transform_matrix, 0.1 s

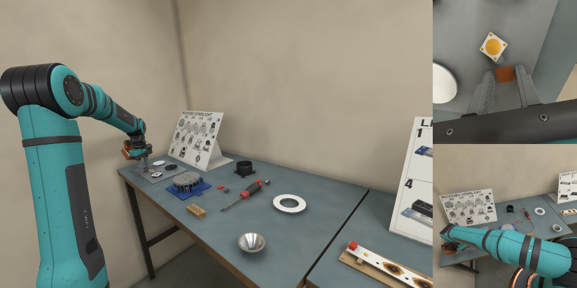R 377 564 18, 0 0 -100, -85 -52 0, 30. Camera 176 -485 399, 51 81 -28, 83 -55 -11
matrix: 0.521 -0.854 0.002 0.377 -0.854 -0.521 0.000 0.564 0.001 -0.002 -1.000 0.018; gripper: 0.030

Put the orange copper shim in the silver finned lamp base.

matrix: 0.520 -0.854 0.003 0.377 -0.854 -0.520 0.000 0.564 0.002 -0.002 -1.000 0.017; gripper: 0.027
